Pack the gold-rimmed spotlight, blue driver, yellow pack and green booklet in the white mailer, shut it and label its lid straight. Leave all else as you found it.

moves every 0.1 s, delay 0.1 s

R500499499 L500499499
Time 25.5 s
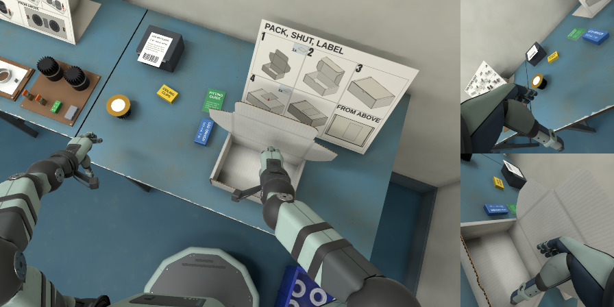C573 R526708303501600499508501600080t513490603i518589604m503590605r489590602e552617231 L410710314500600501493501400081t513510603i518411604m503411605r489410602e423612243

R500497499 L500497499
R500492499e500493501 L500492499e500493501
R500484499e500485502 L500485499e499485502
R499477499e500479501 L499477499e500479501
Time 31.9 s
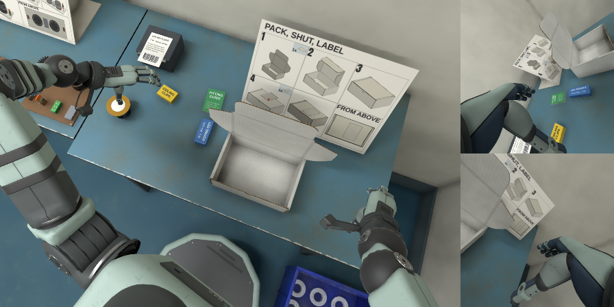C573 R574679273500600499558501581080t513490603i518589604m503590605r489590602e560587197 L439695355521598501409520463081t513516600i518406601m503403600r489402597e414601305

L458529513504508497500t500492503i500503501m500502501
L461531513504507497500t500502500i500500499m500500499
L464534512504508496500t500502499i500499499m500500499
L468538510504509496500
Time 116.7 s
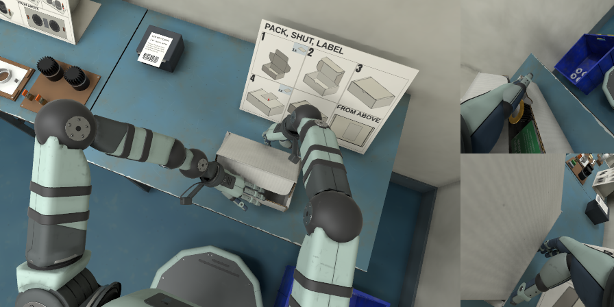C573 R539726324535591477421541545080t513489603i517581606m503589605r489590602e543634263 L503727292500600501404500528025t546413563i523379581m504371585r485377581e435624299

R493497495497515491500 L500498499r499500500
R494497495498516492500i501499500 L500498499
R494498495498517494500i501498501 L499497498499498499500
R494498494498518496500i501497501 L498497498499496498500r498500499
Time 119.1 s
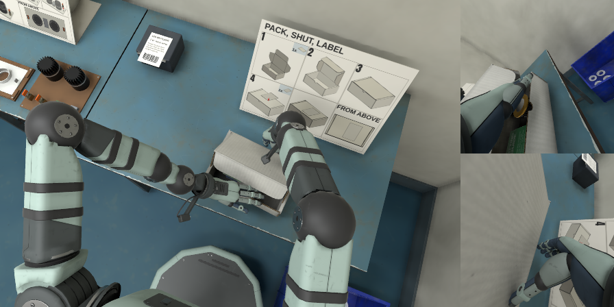C573 R536723320531588463451548573080t514488603i518589604m503589605r489590602e539627261 L503728288513599499401513506025t546413563i523379581m504371585r485379583e428630302

R504503498498485502500 L496493491500500499500
R503502497499490502500t503507501 L495490487r498496495
Rt501504501 L494488485
Rt500501500 L492485484500500499500e486493497
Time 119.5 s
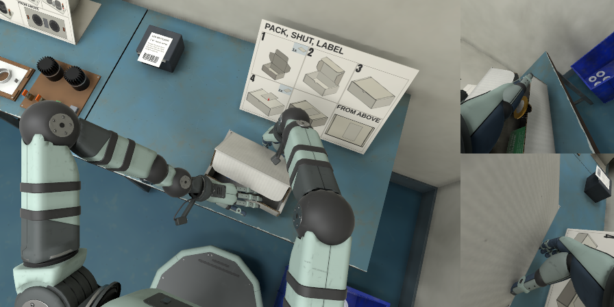C573 R537724320536587466437549560079t518498606i518589604m503589605r489590602e539629262 L501726285514599499401514506025t546413563i523379581m504371585r485377581e426628301

Rt499499500 L489483482500500498500r499500499e481493496
Rt499497499 L485480480500500497500
Rt499496499 L483477478500500496500r501501502
Rt499495499 L487470482500500495500r502501502
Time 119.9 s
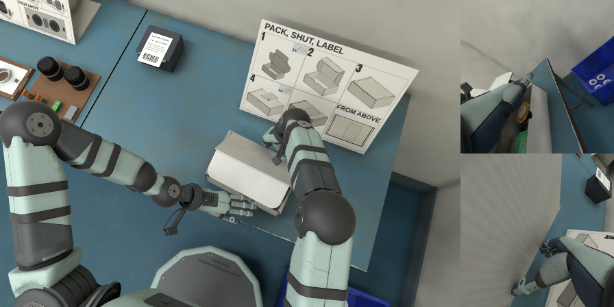C573 R537724319535587466437549560080t516497605i518589604m503589605r489590602e539629262 L496719279517599499402517506025t546413563i523379581m504371585r483377579e419625299

Rt499495498 L493465491500499495500
Rt498496499 L500469504499499495500
Ri500499500 L504477514499500496500
L504488512
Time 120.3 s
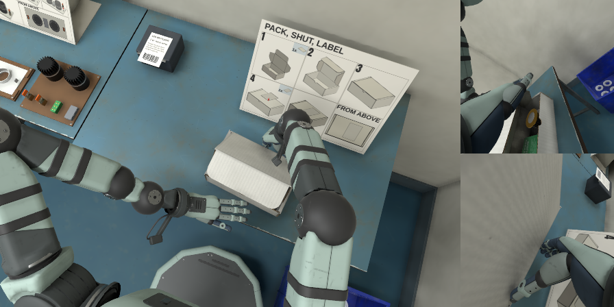C573 R537724319535587466437549560080t514491603i518590604m503589605r489590602e540629262 L493706276524597499403524505025t546413563i523379581m504371585r485378581e408618293

hold
hold
Ri500501500
hold
hold
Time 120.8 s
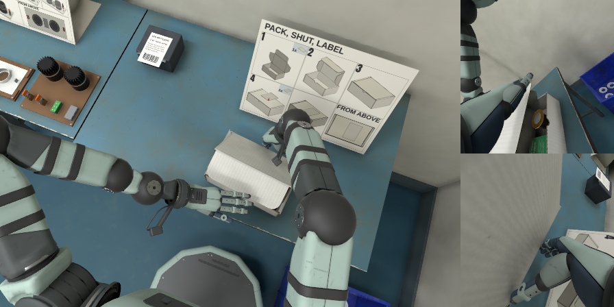C573 R537724319535587467437549560080t513490603i518589604m503589605r489590602e540629262 L494703279526597499403526505025t546413563i523379581m504371585r485378581e406616292

hold
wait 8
L505510504500497496500
R500499498 L509519509500494493500
R499499498500502498500 L508522509500495495500
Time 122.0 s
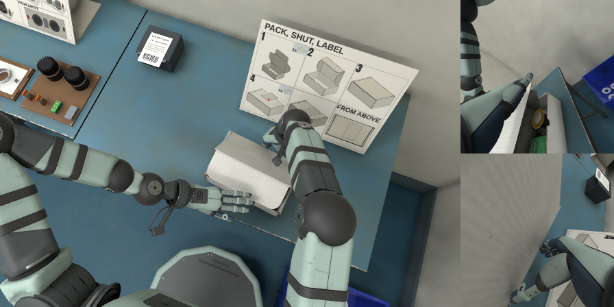C573 R538724319535587467437548560080t513490603i517590604m503589605r489590602e540629262 L495706280529596499404529502025t546413563i523379581m504371585r485378581e406619293

R498499498500505497500 L505519505501497497500
R497498497499507496500 L503518499501498499500
R497497496498508496500 L502518497500497500500
R497498497498509496500 L502519497500496500500
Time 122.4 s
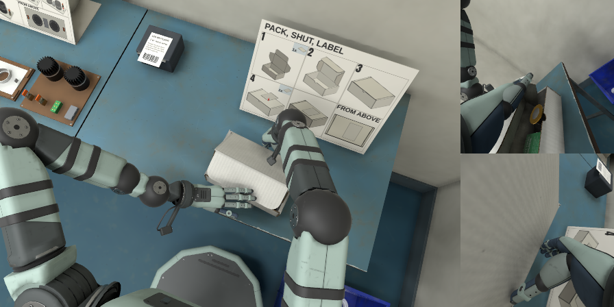C573 R537724319537585463444552564080t513490603i517589604m503589605r489590602e538628262 L497714282532595501405532498025t546413563i523379581m504371585r486377581e408629298

R497499498498511497500 L503520498500495500500r499501502
R497499497498512498500 L504520500500495500500
R497499497499513498500 L505519503500496500500
R498500496501511499500 L506516506500497500500r498503503
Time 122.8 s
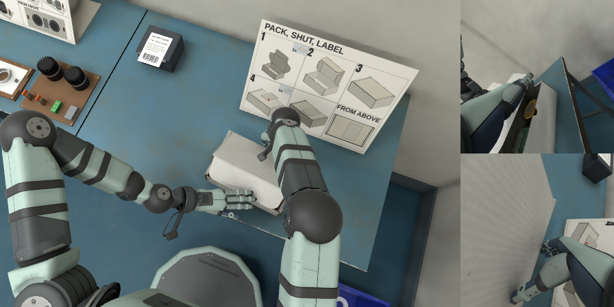C573 R535724318534583456455556570080t513490603i517590604m503589605r489590602e535629262 L498722282533594503406533492025t546413563i523379581m504371585r486377580e411638301

R499500496503509501500 L506514507r498504504
R501501495506505503500 L504512505r497503503
R502502495508503504500 L503510502r496501500
R502503495508502504500 L501510499
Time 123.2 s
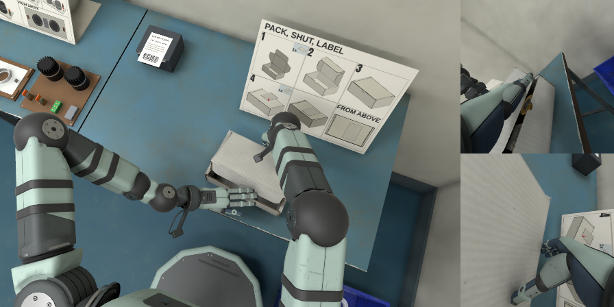C573 R534724317527586456464551578080t511490603i517590604m503589605r489590602e536626262 L500729284533594504406533490025t546413563i523379581m504371585r488380584e414643303

R501503495507501504500t502500500 L500510498r495498498
Ri501499500 L500507498r495499499
Rt503501500 Lr494499498
R501502497501500501500 Lr494498497
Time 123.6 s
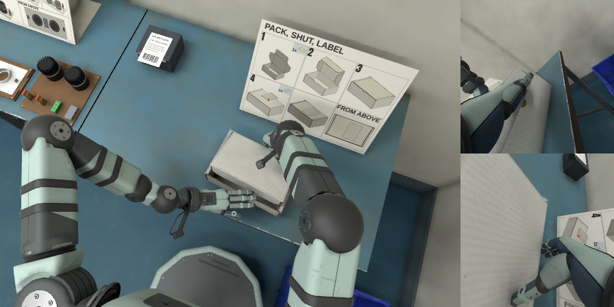C573 R534724316523590463464544582080t511489603i517589604m503589605r489590602e540623260 L500732284533594504406533490025t546413563i523379581m504371585r487380584e415647303

Rt503501501 Lr494498497
Lr494499498
Rt504502501 Lr494499498
Ri501499500
Rt504502501 Lr493498498
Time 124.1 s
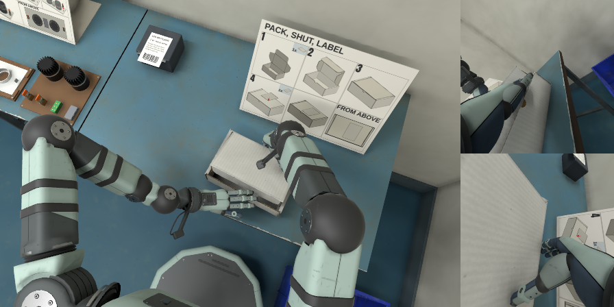C573 R535724317523590463464543582080t512488603i518589604m503589605r489590602e541623260 L500732284532595504406533491025t546413563i523379581m504371585r486380583e415647303

Rt504503501i501498501
Ri500496501
Ri500494502 Lr494498497
Rt504503501i500494502 Lr494497496
Rt504504501i500493502
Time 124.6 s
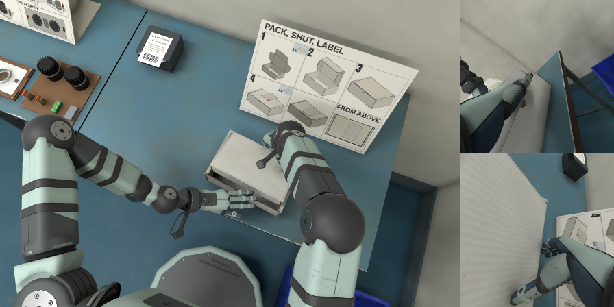C573 R535724317523590463464543582080t512489603i518587604m503589605r489590602e541623260 L500732284532595504406532491025t546413563i523379581m504371585r485380583e416647303

Rt504505501i500492502
R500502496 Lr494497496
Rt504506501i501493501 L501498499
R500504495503501502500t504506501i501492501 L501502496500498499500r495497496
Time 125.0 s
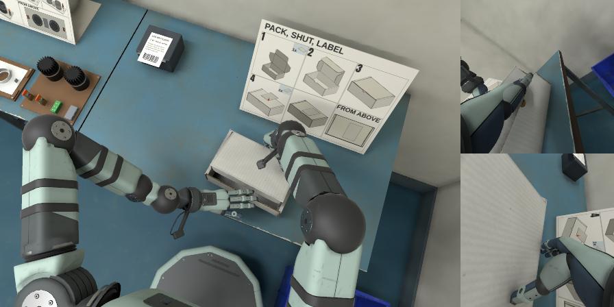C573 R535724317523590463464543583080t513489603i517585605m503589605r489590602e541623260 L500732284532595504406532491025t546413563i523379581m504371585r484379583e416647303

R500505494506501503500i501492502 L500505491500497498500r495497496
R500506494508502504500i501492502 L496504487r496497496
R500506494509502505500t503504500i501490502 L491500485r497497496
R500507493509502505500t502503500i501491502 L483497489500499499500r498497496
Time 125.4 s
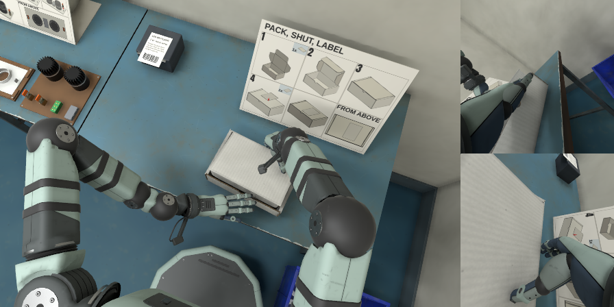C573 R535725316519594470465535587080t514491603i517583606m503589605r489590602e543621258 L498735280533594504406533489025t546413563i523379581m504371585r483378581e415651303

R500507493509502504500 L475496494r498497496
R500505495509501504500t500502501 L468495502r502500500
R500505495509501504500t500503501i501497500 L464495508r504503504
R501505496506500503500i501499500 L475497507
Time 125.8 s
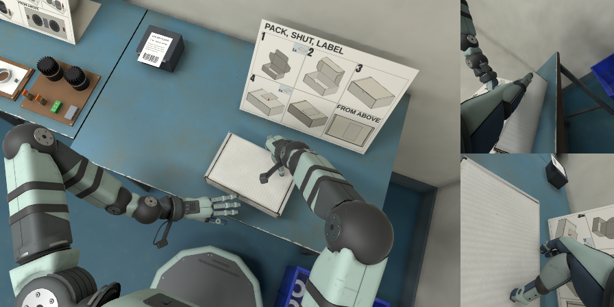C573 R534727315513597482465522591080t515491603i517577607m503589605r489590602e549620256 L487733279534594505407534488025t546413563i523379581m504371585r482375578e404651301

Rt500504501i501500500
Rt500503500 L500500499r501501501
Ri501501500
R501505497
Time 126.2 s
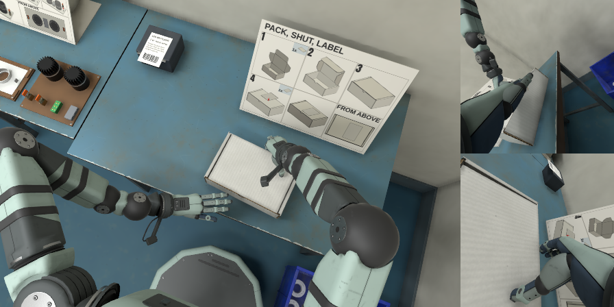C573 R534727315511598484465519592080t515491603i518578607m503589605r489590602e551620256 L483733281534594504407534488025t546413563i523379581m504371585r485378582e398649298

Rt499504501i500501500
Ri500502499
Rt499504501
Rt499504501
Ri500507499
Ri500508499
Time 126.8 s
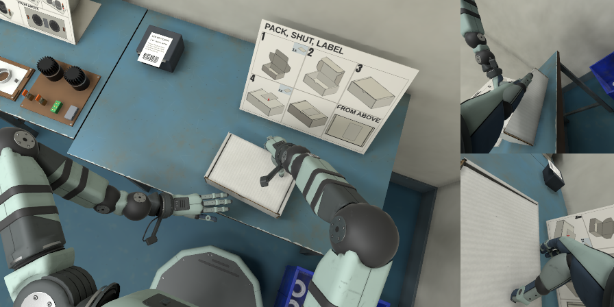C573 R534727315511598484465519592080t513491603i518581606m503589605r489590602e550620256 L483733281534594504407534488025t546413563i523379581m504371585r485378582e398648298

Ri500507498
hold
Rt499503500
hold
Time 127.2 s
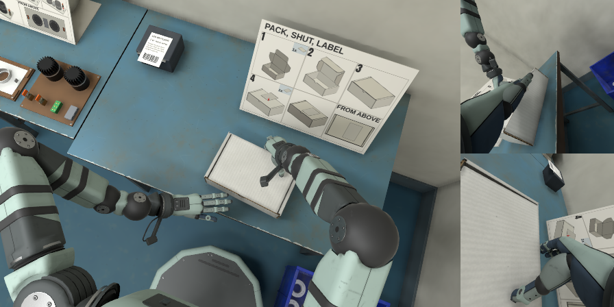C573 R534727315511598484465519592080t513491603i518586605m503589605r489590602e550620256 L483733281534594504407534488025t546413563i523379581m504371585r485378582e398648298

Ri500503499 Lt502501500i500501501
Lt515514508i499507508m500504505r500506506
Lt519538523i499515514m501516513r502535519
Lt502562536i498522517m501530517r504573507
Lt467575534i498521514m501531514r506577470
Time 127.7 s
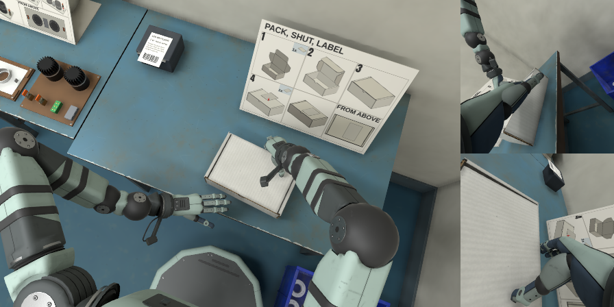C573 R534727315511598484465519592080t513491602i518588605m503589605r489590602e550620256 L483733281534594504407534488037t563436578i522390592m504382595r486402597e398648298

Lt454561520i499515509m501522507r505548455
Lt461537505i499510505
Lt480519497
Lt490508498
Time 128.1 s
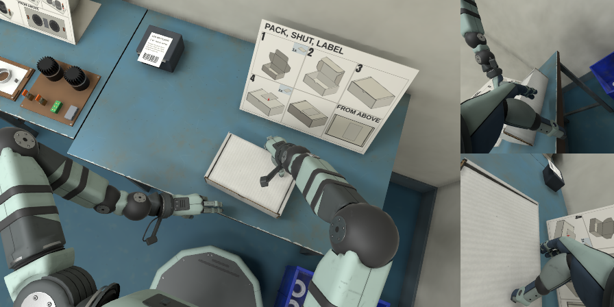C573 R534727315511598484465519592080t513491602i518588605m503589605r489590602e550620256 L483733281534594504407534488081t519505605i520409604m505409605r492466557e398648298

Rt498503501
hold
hold
hold
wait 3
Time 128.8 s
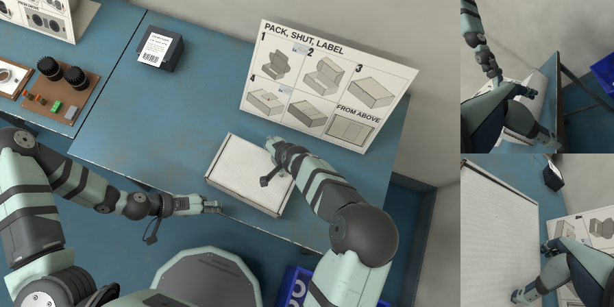C573 R534727315511598484465519592080t513491603i518588605m503589605r489590602e550620256 L483733281534594504407534488081t513510603i520411604m505410606r492466556e398648298

hold
hold
hold
Rt499504500
hold
hold
hold
Rt499503501
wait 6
R507493498502495501500 L484492511504497497500t500494501i500502501m500503500e474498485
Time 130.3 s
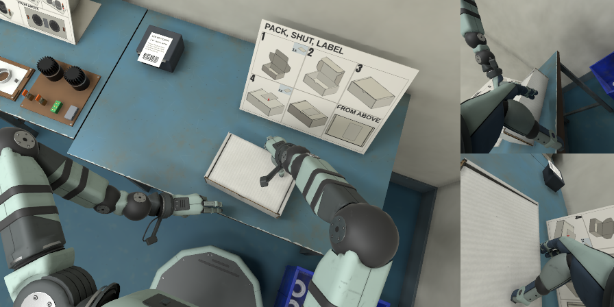C573 R534727315511598484465519592080t513491603i518588605m503589605r489590602e550620256 L483733281534594504407534488081t513510603i520411604m505410606r492466556e398648298

R512482497503490503500 L468485524507494493500t500491501i500505501m500506500e451496469
R516476492504487504500t499501500 L461482531508493491500t500488501i500508501m500509500
R519477484504487503500t500497500 L465484534508493491500t500489500i500510500m500510500
R523481477503489502500t501496500 L472487540508494492500t500489500i500510500m500510500
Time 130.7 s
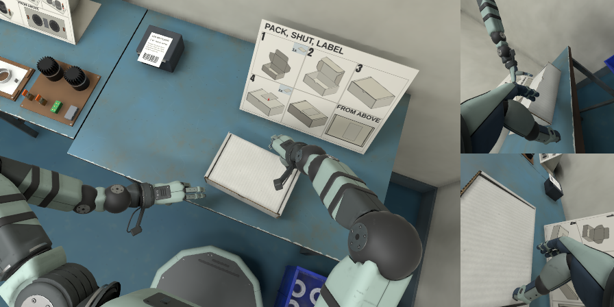C573 R539720313510599489452514587080t512494603i518588605m503589605r489590602e555616252 L471727292542589515412544484069t513499605i520418606m505418606r492466556e382647288

R525485473502490502500 L479490545506494493500t500489500i500510500m500511500
R523489471501490503500e526491476 L484493549504493493500t500491500i500510500m500511500
R521492469501490503500 L487495550503492492500t500493500i500511500m500511500
R519493466501489503500 L487496551503492492500i500511500m500511500
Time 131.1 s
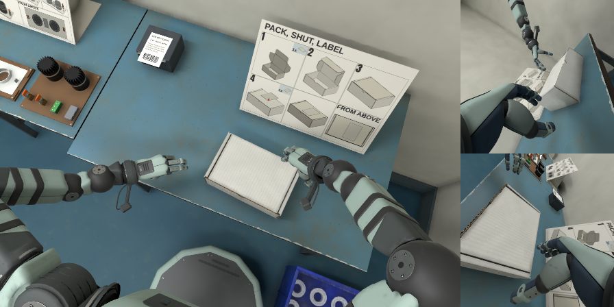C573 R548714302508599493440510579080t513490603i518588605m503589605r489590602e565611242 L462723312550583526419555480043t513487605i520431605m505431606r492466556e374647280

R517495464501489502500 L486496550503492492500t500497500i500505500m500505500
R515497464501488503500 L484496550502492491500t500497500i500504500m500504500
R515498464501488503500 L483496549501491490500t500500499i500501500
R515499465501488503500 L483497549501491489500t500496499i500504499m500504499r500500499
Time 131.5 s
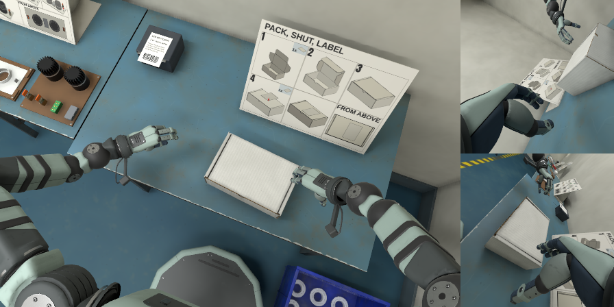C573 R554712288504600496427506568080t513490603i518588605m503589605r489590602e573608232 L456721333556575535429565473031t513483605i520440606m505439606r492466556e377651284

R513500467502488503500 L482497549502491489500t500499500i500501500m500501500r500500499
R511501472502487503500 L481498549501491488500t500498500i500501500m500501499
R508502479502488502500 L482499545501491488500i500499500m500499500r500500501
R505501488501492501500 L488500528501494492500
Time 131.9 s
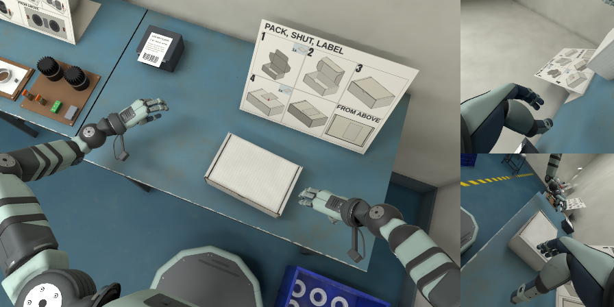C573 R559712275501600500416501554080t513490603i518588605m503589605r489590602e579607224 L449720354563565542445576466027t513481604i520441605m505442605r492466555e383660289

hold
hold
hold
R500500499
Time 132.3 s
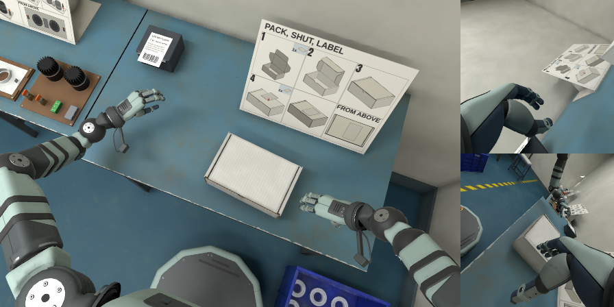C573 R560713274500600500413500550080t513490603i518588605m503589605r489590602e580608223 L448720359565561545450579465027t513481604i520441605m505441605r492466556e387665290

hold
R501501500
hold
hold
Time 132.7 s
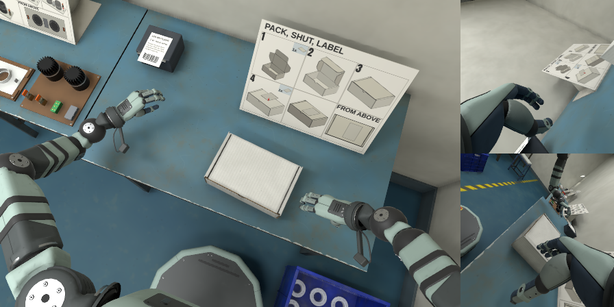C573 R560713274500600500413500550080t513490603i518588605m503589605r489590602e580608223 L448720360565561545450579465027t513481604i520441605m505441605r492466556e387665290

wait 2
B501501500
R500500499 B507508500
B517520500
B527531500
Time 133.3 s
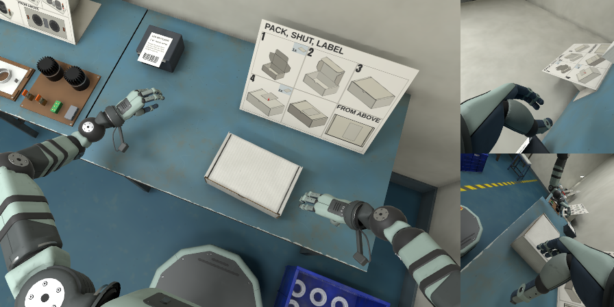C573 R559713275500600501414500550080t513490603i518588605m503589605r489590602e579608224 L447719361564561546450579465027t513481604i520441605m505441605r492466556e386665291

B533538500
B534540500
B530536500
B522526500
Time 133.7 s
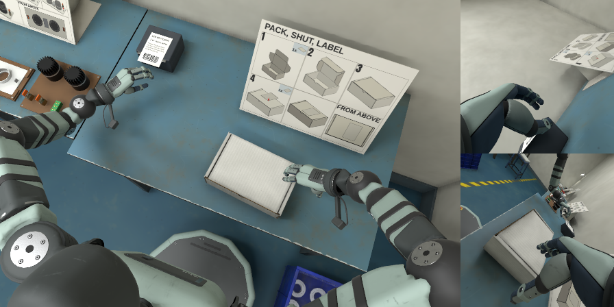C573 R549713295500600500413500550080t513490603i518588605m503589605r489590602e570608241 L437721381565562545450579464027t513481604i520441605m505441605r492466556e378666308

B511512500
hold
hold
hold
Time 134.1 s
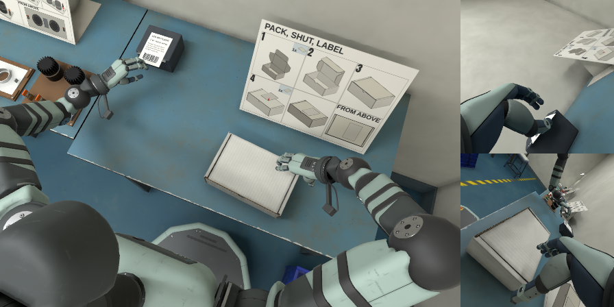C573 R546713300500600500414500550080t513490603i518588605m503589605r489590602e566608249 L434720385565561545450579465027t513481604i520441605m505441605r492466556e372665316

hold
hold
hold
hold
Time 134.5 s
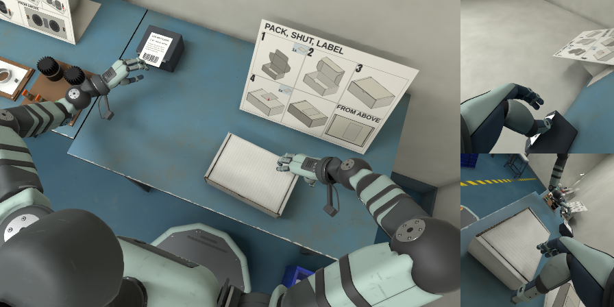C573 R546713300500600500413500550080t513490603i518588605m503589605r489590602e566608249 L434720386565561545450579465027t513481604i520441605m505441605r492466556e373665316

hold
hold
hold
hold
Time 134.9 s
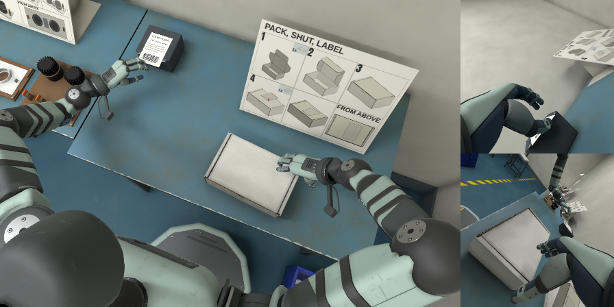C573 R546713300500600500414500550080t513490603i518588605m503589605r489590602e566608249 L434720385565561545450579465027t513481604i520441605m505441605r492466556e373665316

hold
hold
hold
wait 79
Rt500506501i500498500m500498500r500499500 L499511511499498501500i500501500m500501500
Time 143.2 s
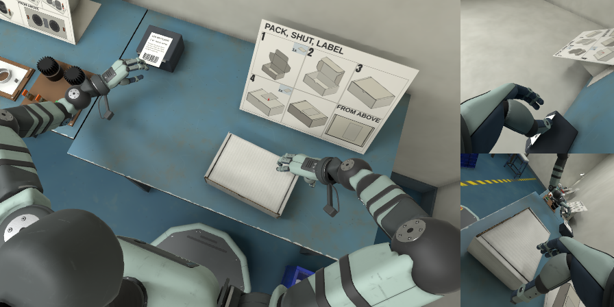C573 R546713300500600500414500550080t513490603i518588605m503589605r489590602e566608249 L434720385565561545450579465027t513481604i520441605m505441605r492466556e373665316

Rt500510501i500495501m500494500r500495500 L498521522498497503500t500499500i501500500
Rt500512501i500492500m500491500r500492500 L501519523499498501500t500494499i500502499m500503499r500500498
Rt500511500i500492499m500490500r500490500 L503509517501499499500t500498500i500501500m500501500r500500499
Rt500511500i500494499m500490500r500490500 L504503513502499498500t500498500i500501500m500502500
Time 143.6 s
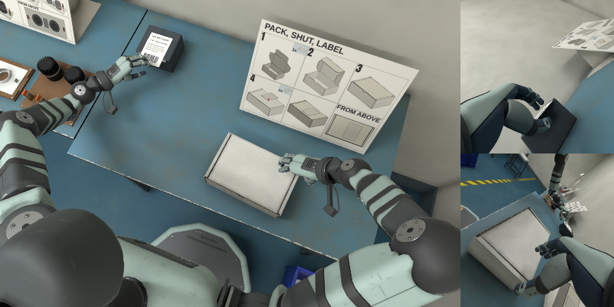C573 R546713300500600500414500550067t513501604i518579606m503582605r490583603e566608249 L434727393563563546449578462023t513478604i520442605m505443605r492466555e379673318

Rt500511500i500494499m500490500r500490500 L504500512502499498500t500502501i500499501m500499501r500500501
Ri500492500m500489500r500489500 L506499513502500498500t500499500i500500501m500501500
Rt500506500i500490500m500489500r500489500 L505500512502500498500t500501500m500499500
Ri500495500m500495500r500496500 L502501506t500501500i500501500
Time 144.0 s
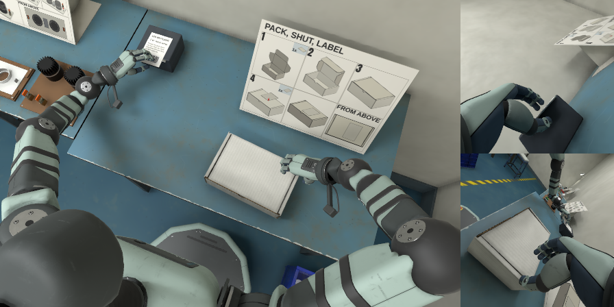C573 R546713300500600500414500550044t513513604i518570605m503569605r490569603e566608249 L436727399564560548452580465023t513478604i520442606m505443605r492466556e387682318

Ri500495500m500496500r500496500
Rt500502500i500498500m500499500
Rt500507499i500496500m500498500
Rt499500500i500499500m500499500
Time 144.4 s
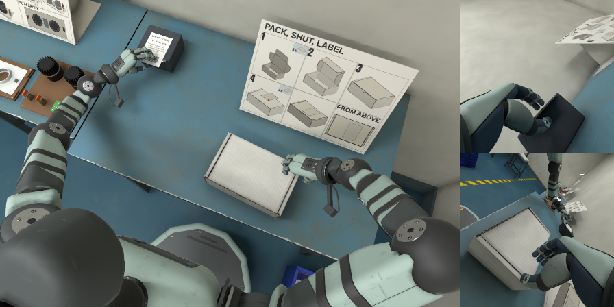C573 R546713300500600500413500550035t513516604i517564605m503564605r490564603e566608249 L436728400565559548453581465024t513479604i520443606m505442605r492466556e391687317

Rt500498500
L501498498
hold
L500497498
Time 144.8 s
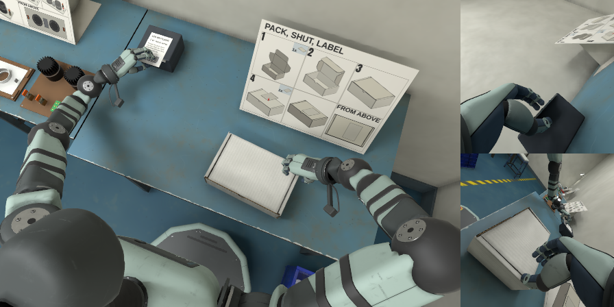C573 R546713300500600500414500550035t513516604i517563605m503563605r490564603e566608249 L436728400565559548452581465024t513479604i520443606m505442605r492466556e391687317

hold
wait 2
L501498498t500498500i500504500m500503500
L501497498t500496500i500506500m500505500
Li500506500
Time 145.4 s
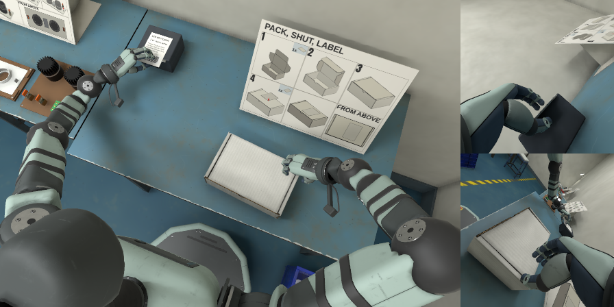C573 R546713300500600500414500550035t513515604i517563605m503563605r490564603e566608249 L436727400565559548453581465023t513479604i520443606m505443605r492466556e391687317

L500497498t500497500i500506499m500505500
Lt500497500i500506499m500505500
Lt500497500i500505500m500505500
Lt500497500i500503500m500505500
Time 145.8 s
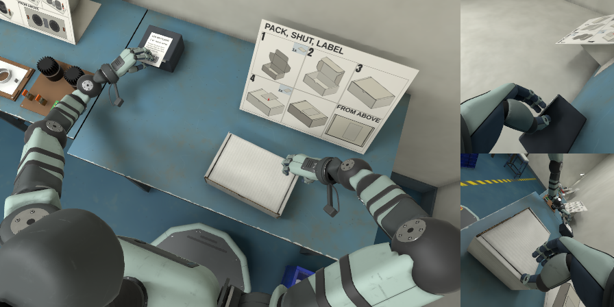C573 R546713300500600500414500550035t513515604i517563605m503563605r490564603e566608249 L436727400565559548453581465012t513475604i520451605m505449605r492466556e390685317

Lt500496500i500499500m500505500
Lm500500499
Lt499496500m500500499
Lt500497499i499503499m500504498
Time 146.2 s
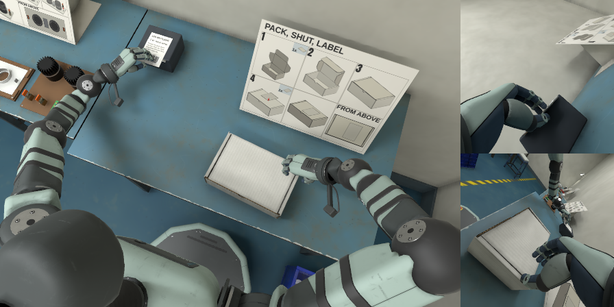C573 R546713300500600500414500550035t513515604i517563605m503563605r490564603e566608249 L436726400565559548453581465007t513471604i520452605m505452606r492466556e390685317

L501498497500500499500t500495498i499505499m500507498r500500498
L500496495500499497500
L498494493499498494500t500495498r500500498
L497491492499498492500t501495499i499503499m499505498r500500498
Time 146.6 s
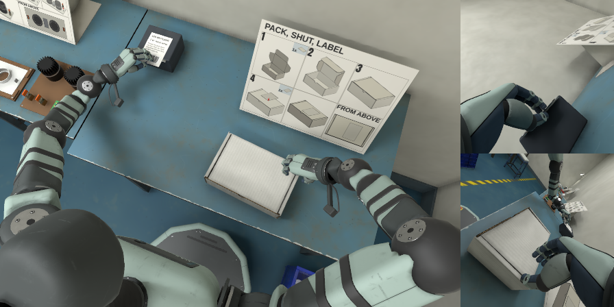C573 R546713300500600500414500550035t513515604i517563605m503563605r490564603e566608249 L436726400566558549454582465002t513468603i520454605m506453605r492466554e389685317

L497488491499498491500t502495499i499504499m499505498r500500498
L496480491499497488500t503494498
L498471492498496484500t502493497i500504498m500504498r500499498
L499467494498495482500t501491497i499505498m500504498
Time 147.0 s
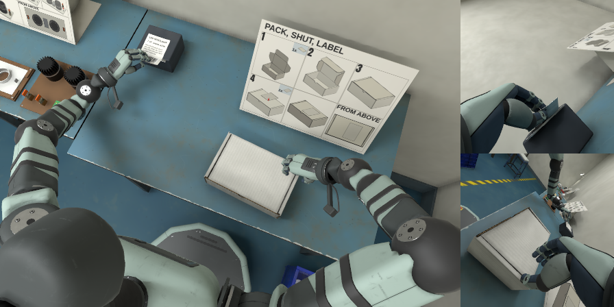C573 R546713300500600500413500550035t513515604i517563605m503563605r490564603e566608249 L435721397571549550467586461000t513466603i519456605m505457604r492466552e385683317

L501468493498495482500m500505498r500499498
L511475483499497488500t501490496i499506498
L522482471500500495500t501488495i499507497m499506497r500499498
L529489462t501487495m499507497e485487495
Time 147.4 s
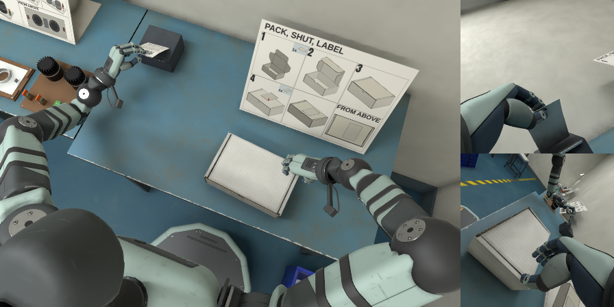C573 R546713300500600500413500550035t513515604i517563605m503563605r490564603e566608249 L436709394577534554490590457000t513465603i519456605m506457604r492465550e379676316

L532492459501501500500t501486494i498508497m499508496e488494494
L533495458t502485494r500500499
L532496459t502484493i498509497m499509496
L532497459e501505499
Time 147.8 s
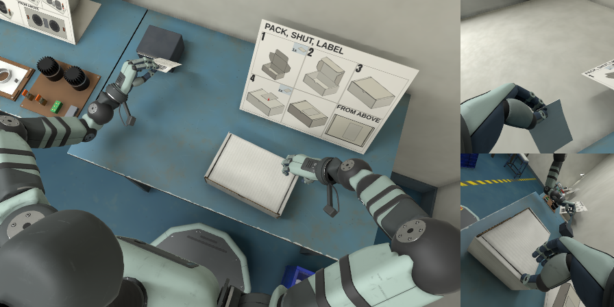C573 R546713300500600500413500550035t513515604i517563605m503563605r490564603e566608249 L449706378578533553490590458000t513465603i519457605m506458605r492464548e374672314

L533497459501501500500e502511497
L532498458e503517495
L532497458501501500500e505521494
L531498459e507524494
